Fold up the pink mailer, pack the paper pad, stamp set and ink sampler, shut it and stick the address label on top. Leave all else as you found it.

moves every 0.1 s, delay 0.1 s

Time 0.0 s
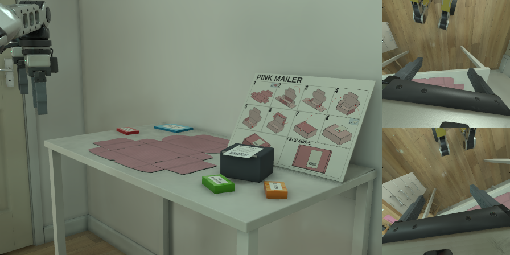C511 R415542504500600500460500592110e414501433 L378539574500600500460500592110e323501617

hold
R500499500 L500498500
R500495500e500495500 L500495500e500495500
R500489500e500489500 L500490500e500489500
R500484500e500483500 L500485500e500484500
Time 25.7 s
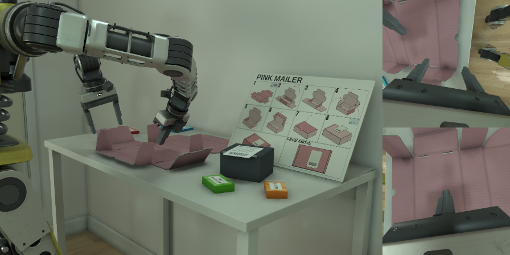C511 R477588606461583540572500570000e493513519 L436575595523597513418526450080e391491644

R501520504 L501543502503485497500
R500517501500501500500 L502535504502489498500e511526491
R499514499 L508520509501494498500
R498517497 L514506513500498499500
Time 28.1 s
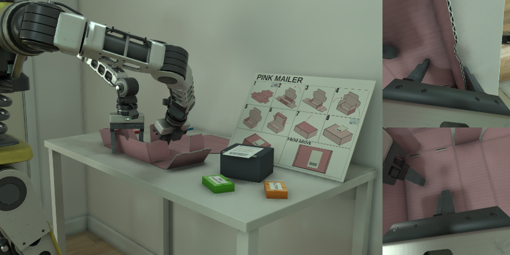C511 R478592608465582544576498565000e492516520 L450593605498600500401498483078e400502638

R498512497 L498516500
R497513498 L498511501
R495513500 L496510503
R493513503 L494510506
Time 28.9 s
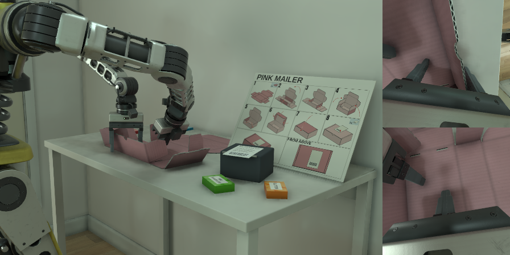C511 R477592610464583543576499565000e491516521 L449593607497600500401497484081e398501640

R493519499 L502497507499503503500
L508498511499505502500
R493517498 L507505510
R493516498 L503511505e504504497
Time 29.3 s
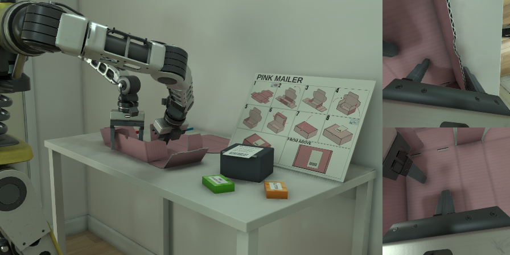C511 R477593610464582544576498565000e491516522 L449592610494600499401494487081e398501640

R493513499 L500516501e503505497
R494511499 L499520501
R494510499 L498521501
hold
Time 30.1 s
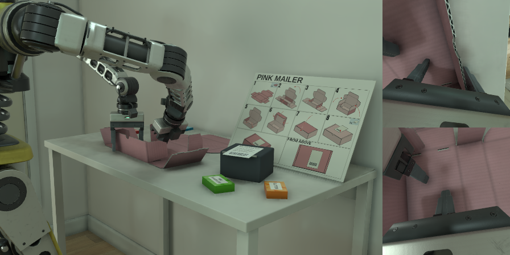C511 R477592610465583544576498565000e491516522 L450593610498600500401498487079e398501640

R492515503498495501500 L496511501499497506500
R490516505498494501500 L494511502498496505500
R489516507499493501500 L493512502498495505500
R488516508499493501500 L492513503499494505500
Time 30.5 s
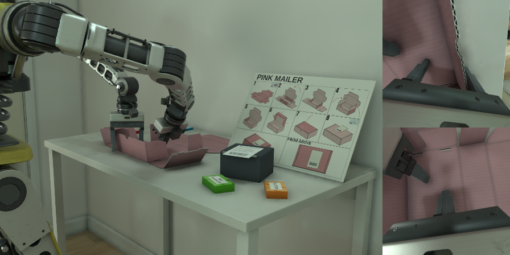C511 R476592611461583541572499570000e489517524 L449593610498600499402498483081e397501641

R489513507 L492516504
R491511504 L492519504
L492520504
L492519504499499507500
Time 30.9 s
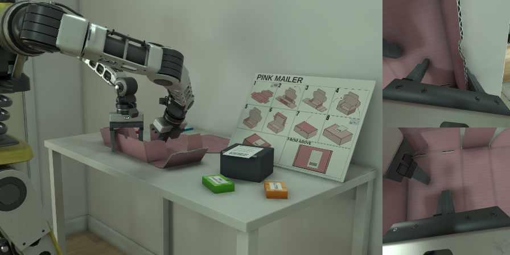C511 R475592612460583539569499572000e488518526 L449593610499600499402499480080e397501641

R494510501
hold
R496508501499501501510 L492519504
R503498499499507501506 L493519505
R512488496498512500525 L495519505499499508494
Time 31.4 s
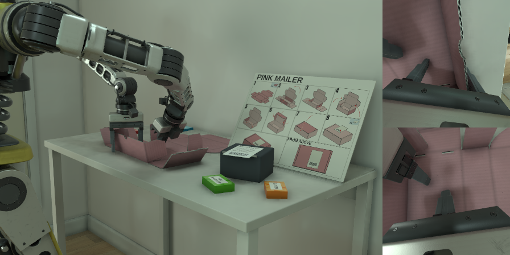C511 R475592613461583540570499571009e488518526 L449593610500600499402500480080e396501641

R527485501496512494500 L496519505
R535492505492507490540 L497519506499499507490
R536499507490503488540
R536502505489502486540 L493519504
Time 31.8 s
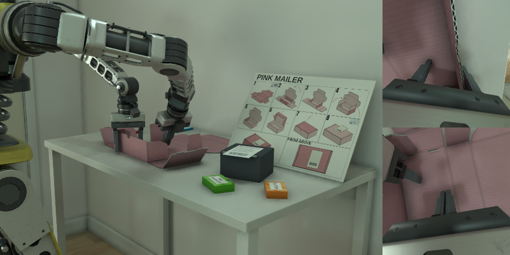C511 R484588612473588540580497560002e491510525 L451593610500600499402499480068e397501641

R537504497487502484540
R540503486485502482540
R537502475485502481540e498479509
R530502470486502483500
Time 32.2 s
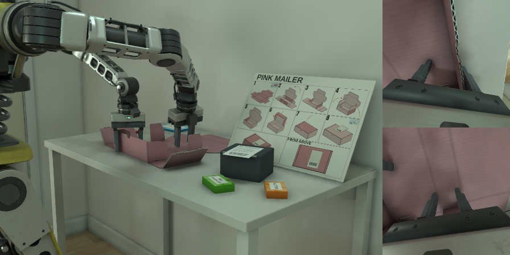C511 R499588610496597523580490559054e487505534 L451593610500600499402499480068e397501640

R514502477491501490500
R499502488497500496500
R493501494500500498500
R494499496502500497500e506494492
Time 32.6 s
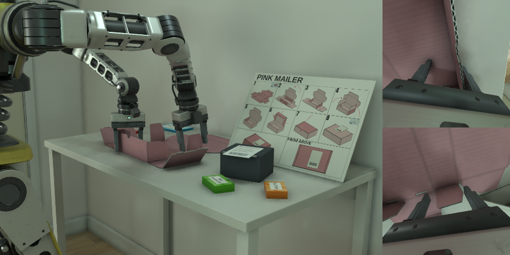C511 R506588600513599510579484559082e488498533 L451593610499600499402499480068e397501640

R495501497504500494500e507496487
R495502498507500492500e507495488
R495502498508500490500e507497489
R495502497509500489500e507501489
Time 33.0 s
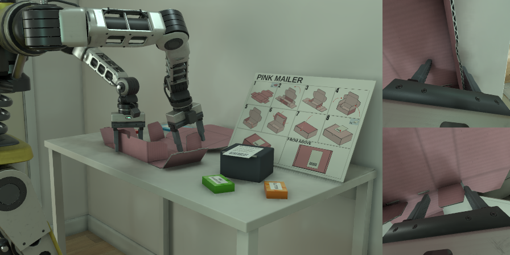C511 R504586598525595518576469557083e492494528 L451593610499600499402499480068e397501640

R494502497509499489500e507505488
R493502497508499490500e506509488 Le503513496
R491501496501500499500e504508491
R491501495493500509500e502501495
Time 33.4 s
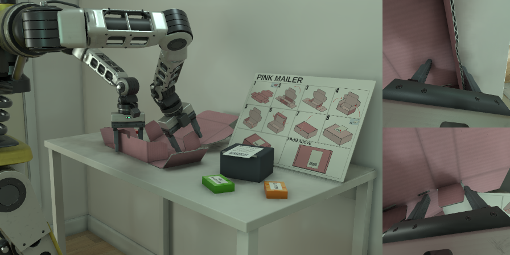C511 R502585597540586530569450552083e494496523 L451593610499600499402499480068e397502640

R491500494489500515500
R490499493487500517500
R489497493487500517500
R487496493487499517500
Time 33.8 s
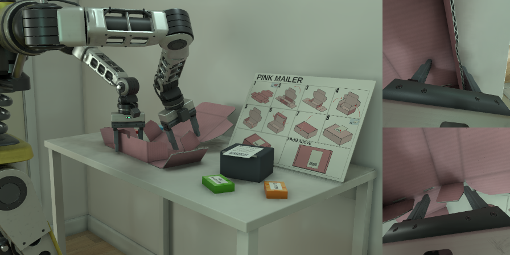C511 R500582595524596518577470557083e494495523 L451593610499600499402499480068e397502640

R486496491487499517500
R485497490488499516500
R484499489489499513500
R483501489491500511500
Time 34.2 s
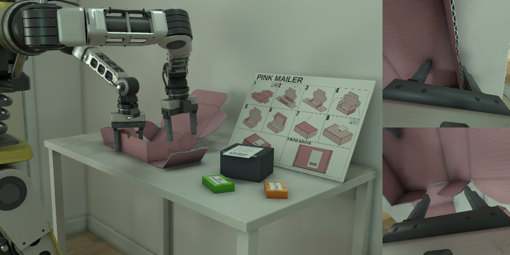C511 R496578592506600505580492560083e493495524 L451593610499600499402499480068e397502640

R482505488495500507500
R483509488498499503497
R485511488499499501500
R488511491499500501496
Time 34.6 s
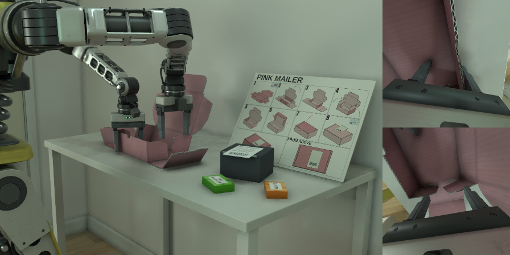C511 R489577587499600500580501560080e494494521 L451593610499600499402499480068e397502640

R492511494499500500500
R495511496500500500497
R495512497
R496514497
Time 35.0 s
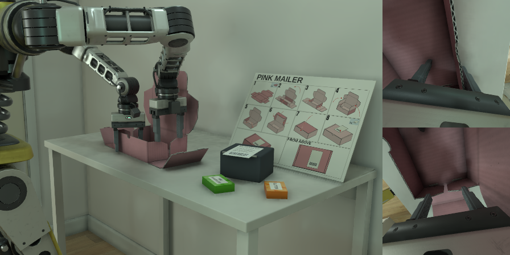C511 R486578585501600501580498560073e495493520 L451593610499600499402499480068e397502640

R496515497
hold
hold
L493509504
L493500504
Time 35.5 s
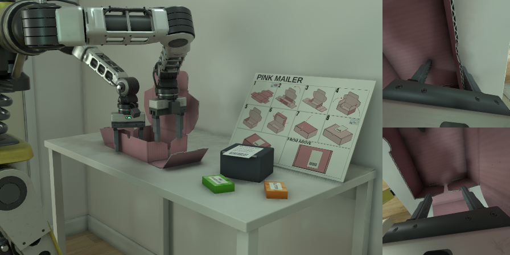C511 R486578585501600501580499560072e495494520 L451593610499600499402499480069e397502640

L493491503
L494482501
L496468501
Re500507502 L494458506500501501491e488471508
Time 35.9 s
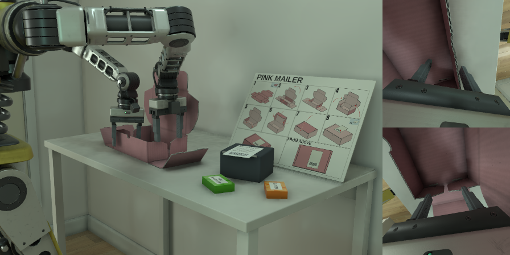C511 R486578585501600501580499560072e495493520 L448588611494600498402494480068e396499641

L491459517499508498500
L487467526497515494481
L483479534496522490500
L482489539495526488500
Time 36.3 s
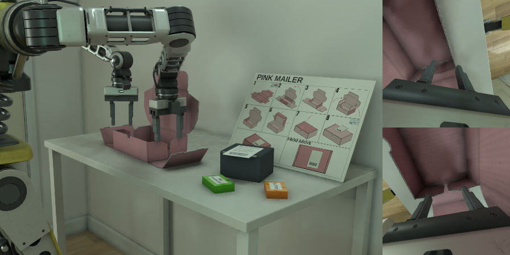C511 R486578585501600501580499560072e495493520 L443571619500600496400500495047e386489647

L485496539495528487500
L489500536495529487505
L494503533495530487500
L498504532495530487508
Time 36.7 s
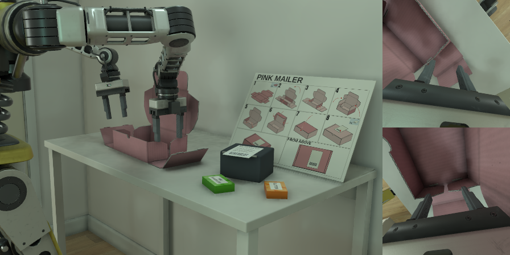C511 R486578585501600501580499560072e495493520 L437569635516598485409520535052e363491653

L498506531495529487500
L498506529496528487504
L498505524497524489500
L499504517498518492500
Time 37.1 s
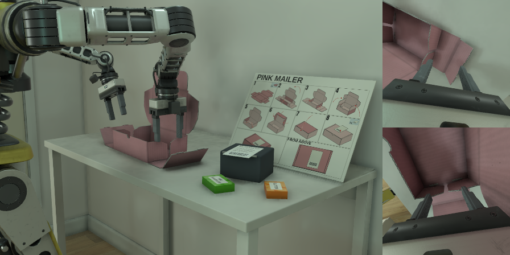C511 R486578585501600501580499560072e495493520 L436571648525592470436539566064e355497654

L501503509499510495500
hold
L501501501500500500500
hold
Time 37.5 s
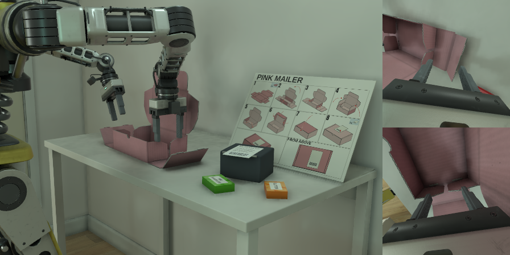C511 R486578585501600501580499560072e495493520 L436571651527590465447544572064e355500654

L500502501
L499511501
L498521500
L505528493e509509499
L513530484e518509499
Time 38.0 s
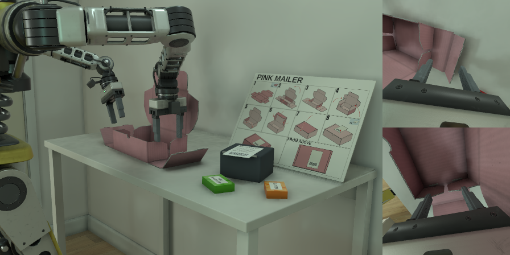C511 R486578585501600501580499560072e495493520 L436576651527590465446544572064e355502653

L516525481
L514518483
L511507487
L508498491
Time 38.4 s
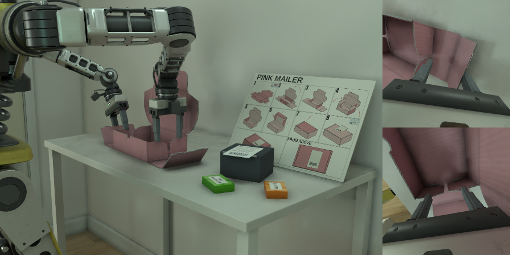C511 R486578585501600501580499560072e495494520 L441586644527590465446544572064e362506653

L507488493499500500500
L507480492498500499500
L510476489497500498500
L513476485496500497500
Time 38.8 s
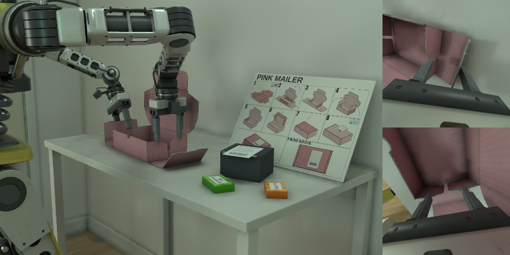C511 R486578585501600501580499560072e495494520 L444581640527589464446545572065e363504653

L516478481
L518482479497500498500
L519488477
L520494476500500500500
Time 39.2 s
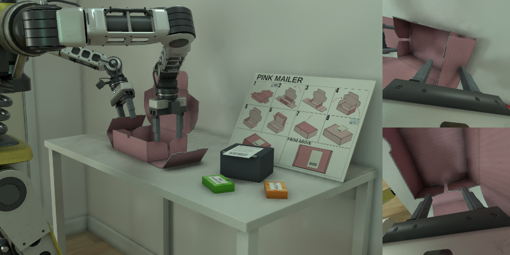C511 R486578585501600501580499560072e495494520 L450571632530587460448550569065e366501653

L520501476504500503500e526492496
Re500506503 L517506480508500507500e533487493
L505513495512500510500
L494517509513500510500
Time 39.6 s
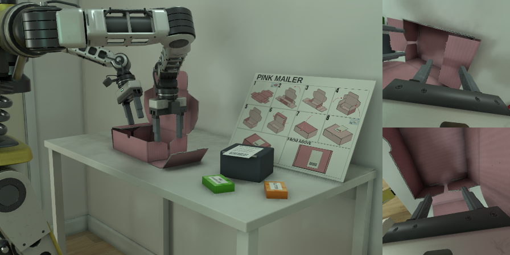C511 R486578585501600501580499560072e495493520 L457571622524592468445540573064e378496650

L492515511508500507500
L497510506503500503460
L499507502500500501460
L501505501499500500471
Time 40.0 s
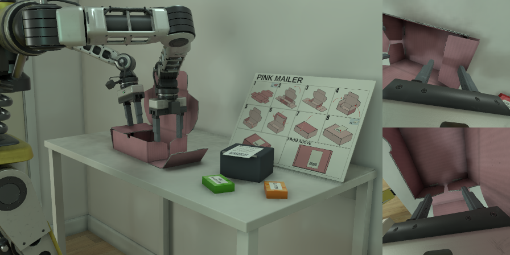C511 R486578585501600501580499560072e495493520 L455574625516596479442527577043e380494649

hold
hold
hold
L500504501
hold
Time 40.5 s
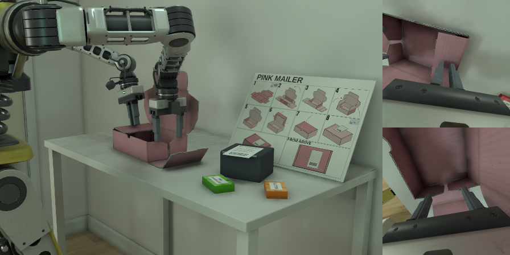C511 R486578585501600501580499560072e495493520 L455574625516596478442527577014e380495649

hold
L501506500515501513500
L499505503529501523500
R497515497 L493502512523500517500
L485500522509500506540
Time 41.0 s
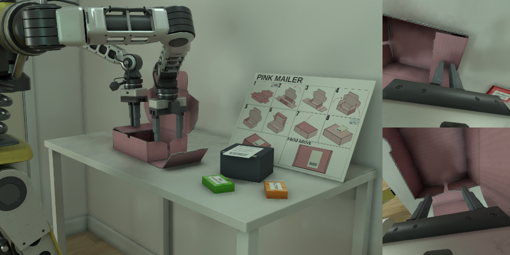C511 R486578585500600501580499560072e495493520 L455575625497600504441496580014e394489643

L487500519502500501540
L496501507500500501540
L501501500500500501519
hold
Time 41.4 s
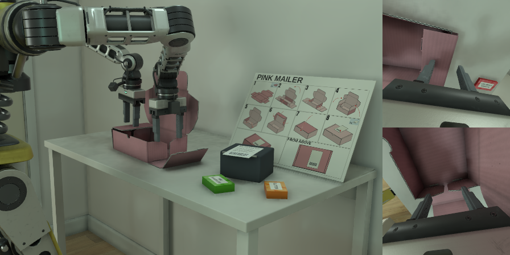C511 R486578585501600501580499560072e495493520 L450574631495600507440491580056e391488644

L501501501
L501503500497500498500
L502510498484500489500
L504517497474500481500e459525518
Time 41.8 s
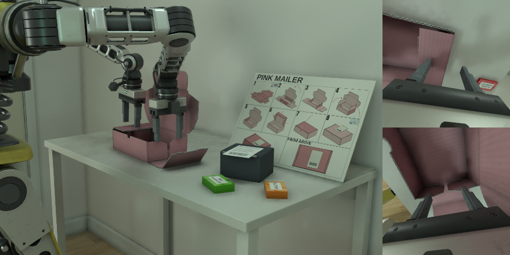C511 R486578585500600501580499560072e495493520 L451575631498600502440497580072e386491647

L507519495487499489500
L510519490506499502486
L509521492518500504500
L503522502522499498481
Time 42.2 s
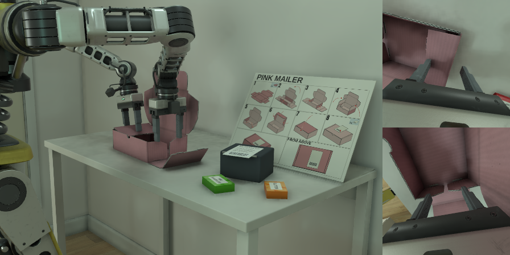C511 R486578585501600501580499560072e495493520 L453581628510599489440515579064e385495648

L500518509519499490500
Re500507502 L499513510516500485482e489508505
L499506510514500483500e481513508
L499502511513500483490
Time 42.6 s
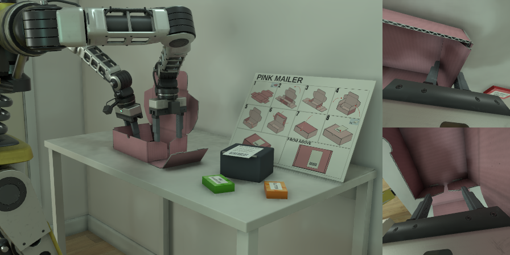C511 R486578585500600501580499560072e495493520 L454588630522596516440500580028e388495646

L500500511512499485480
L501499510511499488500
L503498506507499493500
L502499505503499497500
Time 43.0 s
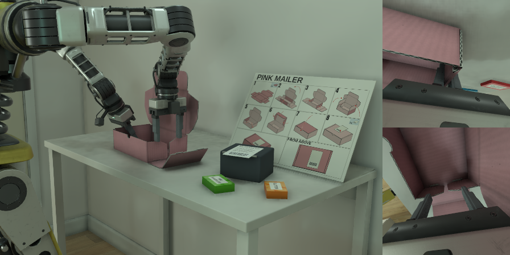C511 R486578585500600501580499560072e495493520 L453588632544584532441500580009e382501649

L502503505501499499497
L502507505
L501511504
L501515504
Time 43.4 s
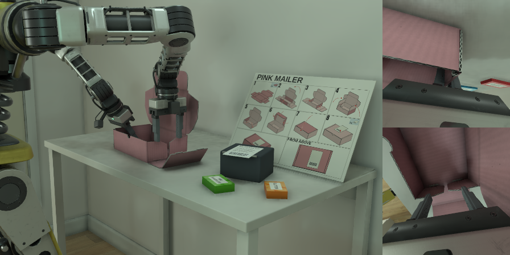C511 R486578585500600501580499559072e495493520 L454588632545583532441500580009e382501649

L501519504
L501523504
L500524504499499501505
L500523503
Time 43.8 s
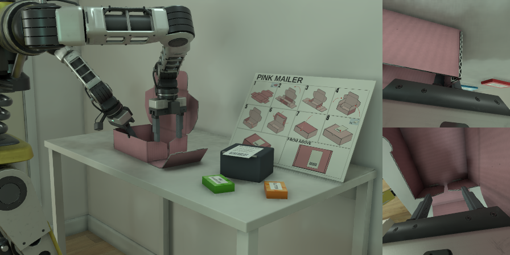C511 R486578585500600502580499559072e495493520 L454590632547582534441500581009e382503648

L499523503
hold
hold
hold
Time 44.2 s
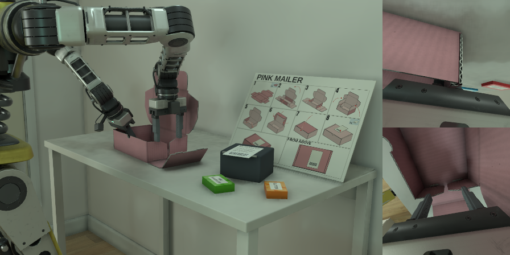C511 R486578585500600502580499559072e495493520 L454591632545583533441501581010e382503648

hold
hold
R498506497 L500515504
R498497496499498500486 L500513504
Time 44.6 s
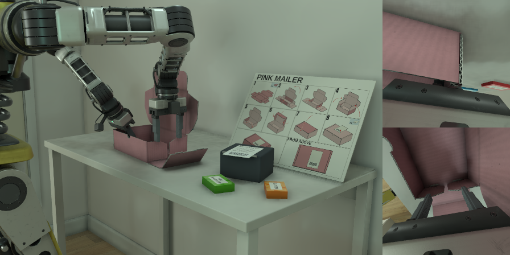C511 R486578585500600501580499559072e495493520 L454591632545583533441501581009e382503648

R500487495501492500500 L500512504
R504479495505485499490
R505484492507478499500
R505493489508474499493
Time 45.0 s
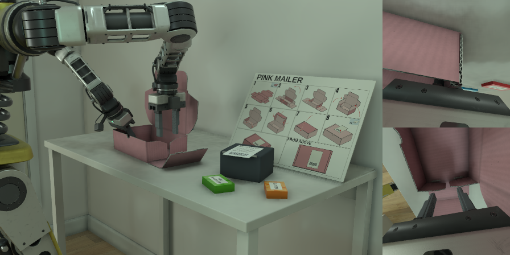C511 R486572582501600505570496571051e497489512 L454591632545583532441501581009e382503648

R505497487509472499500
R506497487509471499500
R507498488509471499500
R509500489509471499504
